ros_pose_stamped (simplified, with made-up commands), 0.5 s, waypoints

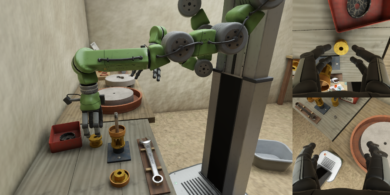R 328 -193 185, 46 35 -82, 50 -86 -9, 126, tips 18 -74 147, 18 74 147, -18 74 147, -18 -74 147. L 627 43 68, -1 0 -100, -27 -96 0, 51, tips 18 34 147, 18 -33 147, -18 -34 147, -18 33 147. Base. Camera 670 680 425, -35 -87 -36, -93 37 -1
right_pose: {position: {x: 0.3283, y: -0.1926, z: 0.1845}, orientation: {x: -0.925, y: -0.234, z: -0.276, w: 0.117}}
right_gripper: {position: 0.1261}
right_thumb: {thumb_x: 0.0184, thumb_y: -0.0738, thumb_z: 0.1467}
right_index: {index_x: 0.0184, index_y: 0.0737, index_z: 0.1467}
right_middle: {middle_x: -0.0184, middle_y: 0.0737, middle_z: 0.1467}
right_ring: {ring_x: -0.0184, ring_y: -0.0736, ring_z: 0.1467}
left_pose: {position: {x: 0.6273, y: 0.0429, z: 0.0679}, orientation: {x: -0.991, y: 0.137, z: 0.003, w: 0.002}}
left_gripper: {position: 0.0514}
left_thumb: {thumb_x: 0.0182, thumb_y: 0.0340, thumb_z: 0.1468}
left_index: {index_x: 0.0184, index_y: -0.0334, index_z: 0.1467}
left_middle: {middle_x: -0.0184, middle_y: -0.0335, middle_z: 0.1470}
left_ring: {ring_x: -0.0184, ring_y: 0.0333, ring_z: 0.1470}
base: {forward: 0.0000, left: 0.0000, turn_left: 0.000}

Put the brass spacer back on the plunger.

left_pose: {position: {x: 0.6282, y: 0.0433, z: 0.0453}, orientation: {x: -0.990, y: 0.138, z: 0.001, w: 0.001}}
left_gripper: {position: 0.0518}
left_thumb: {thumb_x: 0.0182, thumb_y: 0.0325, thumb_z: 0.1468}
left_index: {index_x: 0.0184, index_y: -0.0321, index_z: 0.1468}
left_middle: {middle_x: -0.0184, middle_y: -0.0322, middle_z: 0.1470}
left_ring: {ring_x: -0.0184, ring_y: 0.0319, ring_z: 0.1470}
base: {forward: 0.0000, left: 0.0001, turn_left: 0.000}
